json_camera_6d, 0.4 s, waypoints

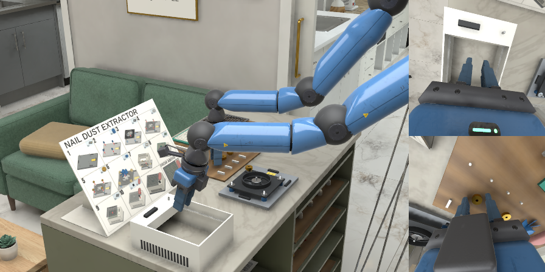R 42 83 1870, 2 92 40, -21 -39 90, 39. L -60 180 1408, -24 80 54, 54 -35 77, 24. Base. Camera 864, -2 -91 -40
{"right": {"position": [0.042, 0.083, 1.870], "rotation": [-0.977, 0.102, -0.186, -0.212, -0.389, 0.897], "gripper": 0.039}, "left": {"position": [-0.060, 0.180, 1.408], "rotation": [-0.809, -0.477, 0.344, 0.535, -0.354, 0.767], "gripper": 0.024}, "base": [0.000, 0.000, 0.000]}

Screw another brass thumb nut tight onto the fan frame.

{"right": {"position": [0.042, 0.089, 1.872], "rotation": [-0.977, 0.100, -0.187, -0.211, -0.390, 0.896], "gripper": 0.012}, "left": {"position": [-0.061, 0.180, 1.407], "rotation": [-0.804, -0.478, 0.354, 0.544, -0.351, 0.762], "gripper": 0.024}, "base": [0.000, 0.000, -0.001]}
